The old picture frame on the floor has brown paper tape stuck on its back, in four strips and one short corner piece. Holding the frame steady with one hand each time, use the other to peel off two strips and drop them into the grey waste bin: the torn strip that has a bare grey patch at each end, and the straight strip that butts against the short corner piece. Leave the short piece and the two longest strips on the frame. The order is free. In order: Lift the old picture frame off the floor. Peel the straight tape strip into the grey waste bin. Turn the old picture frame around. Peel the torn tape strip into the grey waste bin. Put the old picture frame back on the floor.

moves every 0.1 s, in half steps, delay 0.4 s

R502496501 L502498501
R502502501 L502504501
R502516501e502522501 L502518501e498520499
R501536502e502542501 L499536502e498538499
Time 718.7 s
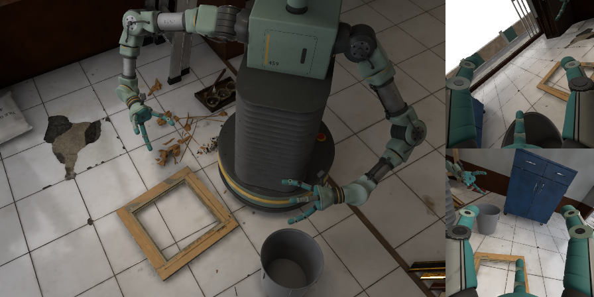C553 R425789483552510415416522451142t500418647i571541647m429541647e413723564 L551804419401507489490505599142t500582647i571459647m429459647e654769470

R500552500e502558501 L499552502e498554499
R500556500e502562501 L502558501e498558499
R500550500e499554498 L502552501e500556500
R501536502e497536497 L502536501e502544499
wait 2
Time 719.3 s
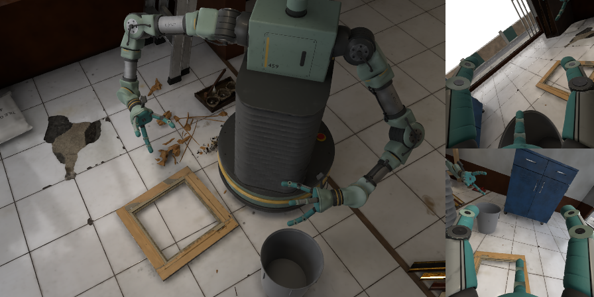C553 R425796483552510415416522451142t500418647i571541647m429541647e413731564 L551810419401507489490505599142t500582647i571459647m429459647e654775470

hold
hold
R502498501
hold
hold
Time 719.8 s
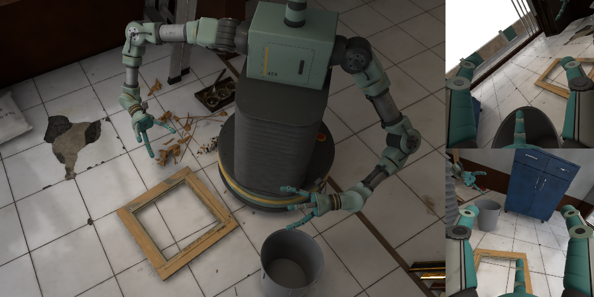C553 R425802483552510415416522451142t500418647i571541647m429541647e413735564 L551816419401507489490505599142t500582647i571459647m429459647e654781470

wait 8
R505514504500490515500t500504500i497498500m503498500
R510530507500482527500t500512500i490494500m510494500
R514544510499474539500i490494500m510494500
R515548513500470542500t500510499i491495499m509495499
R515550513499470544500t500507499i491495499m509495499
R515550513499468544500t500506500i496498500m504498500
R515552513497468543500t500505500i496498500m504498500
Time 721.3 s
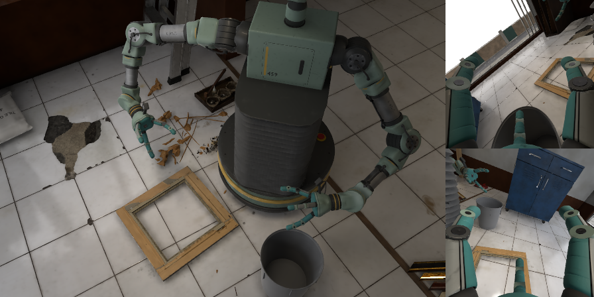C553 R426805483556514418417516446132t500426647i564537647m436537647e413737563 L551816419401507489490505599142t500582647i571459647m429459647e654781470

R515550513497468543500t500498501i494496501m506496501
R517552512496466541500t500510501i477487499m523487499
R517550512494466540500t500502500i499500500m501500500
R518552510492464539500t500513500i489494500m511494500
R517550512492464539500t500497499i511506500m489506500
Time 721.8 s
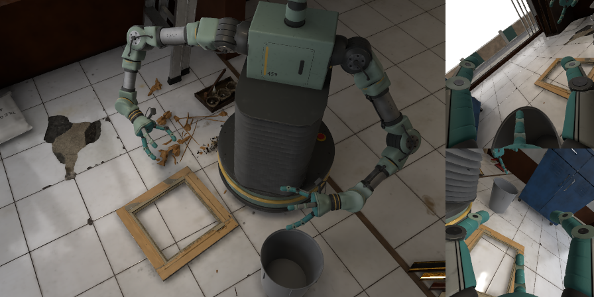C553 R429816486565531431429492430111t500437646i555532647m445532647e413741561 L551816419401507489490505599142t500582647i571459647m429459647e654781470

R518550510493464538500
R520550510493462538500
R520552510491462535500t500498500
R520552510490460534500
R520552510488460534500
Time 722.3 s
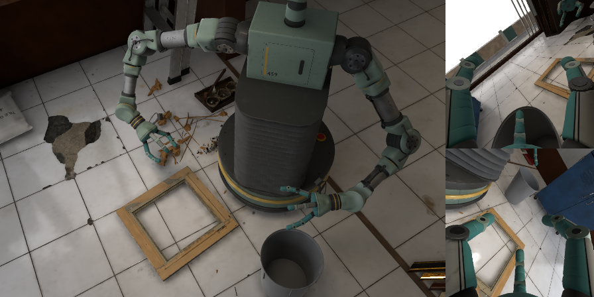C553 R433827488570547445453472416093t500443647i546527647m454527647e414745559 L551816419401507489490505599142t500582647i571459647m429459647e654781470

R520550508486460531500
R523550507487458529500
R521552506487458529500
R521552506487456529500
R522552509486456527500
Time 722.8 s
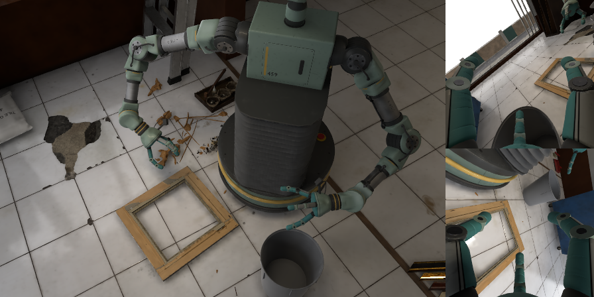C553 R436838491569560460485458410106t500439647i553530647m447530647e415750556 L551816419401507489490505599142t500582647i571459647m429459647e654781470

R522552509486456527500
R525552508484456524500
R524552505485456523500
R525552506485454523500
R524550505485454521500
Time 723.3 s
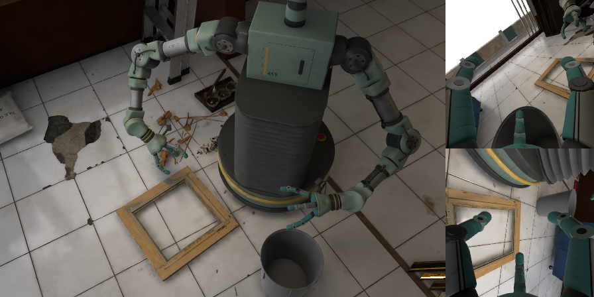C553 R441849493566570474520450416106t500439647i553530647m447530647e417756552 L551816419401507489490505599142t500582647i571459647m429459647e654781470

R526550504485454521500
R526550504486454519500
R528552504486452519500
R526552504486452519500
R528552504486452519500
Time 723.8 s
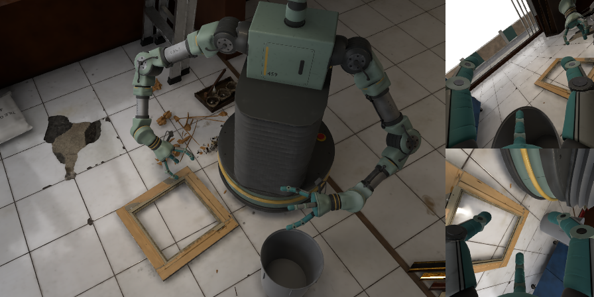C553 R445861494561578486552448433106t500439647i553530647m447530647e419762547 L551816419401507489490505599142t500582647i571459647m429459647e654781470

R527552502484452518500
R528552504487452517500
R529552502487452517500
R529552502487450515500
R530550503487450515500
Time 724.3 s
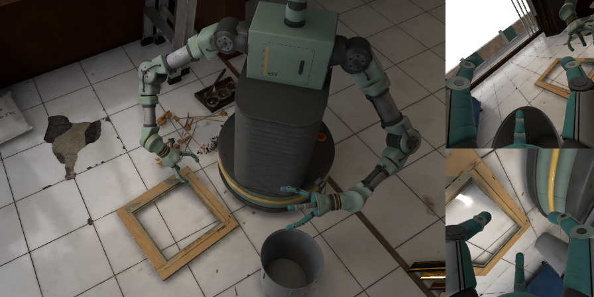C553 R450872495553585497577450459106t500439647i553530647m447530647e423769542 L551816419401507489490505599142t500582647i571459647m429459647e654781470

R529550502487450515500
R530550503487450517500
R531552501487452517500
R530552503488452517500
R531552501488452517500
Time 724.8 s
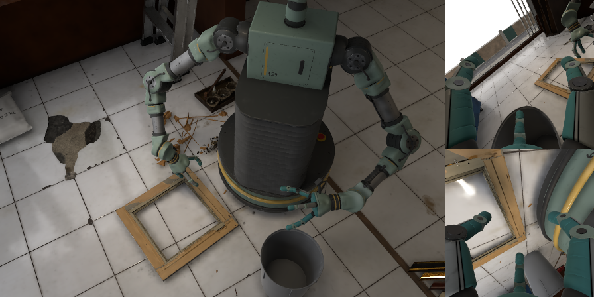C553 R456883496544590506590457492106t500439647i553530647m447530647e428776536 L551816419401507489490505599142t500582647i571459647m429459647e654781470

R531550501489450515500
R531550501488450517500
R531550501488450517500
R531550501490452518500
R527544502492460514500
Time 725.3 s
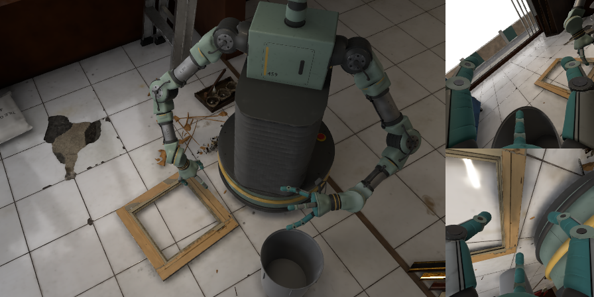C553 R461894497530595510591468526106t500439647i553530647m447530647e434782531 L551816419401507489490505599142t500582647i571459647m429459647e654781470

R521534500493468510500
R512520502496480507500
hold
hold
hold
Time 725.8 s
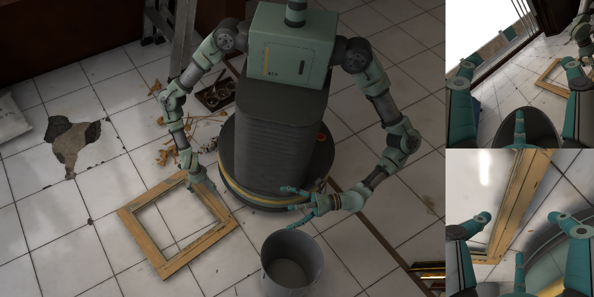C553 R467904497516598511580480556106t500439647i553530647m447530647e442788526 L551816419401507489490505599142t500582647i571459647m429459647e654781470

hold
hold
hold
R502496501
hold
hold
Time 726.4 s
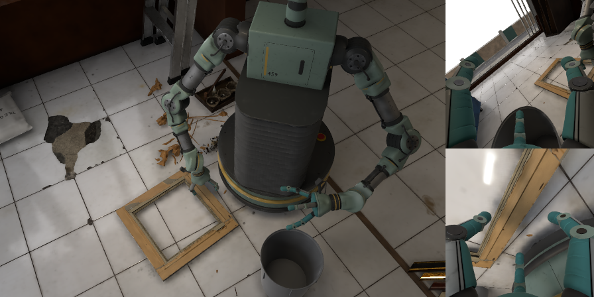C553 R468906497513598511577483562106t500439647i553530647m447530647e443789526 L551816419401507489490505599142t500582647i571459647m429459647e654781470

hold
R501518502493500508500
R503538503487500515500
R507556504483500522500
R507560504480502523500
R506556502
R504552501491500510500
R501544502
